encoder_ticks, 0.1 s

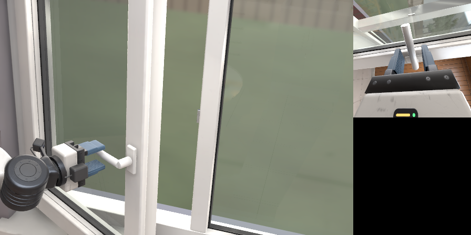R joints -10 2 -2 111 107 53 -27, 759 280 1419, 50 87 0, 0 0 100, 42. Camera 1208 -717 2041, -23 88 -43, 96 28 6
1931,2066,2027,3317,3268,2650,1738,42

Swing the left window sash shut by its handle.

1914,2079,2028,3301,3276,2634,1734,34
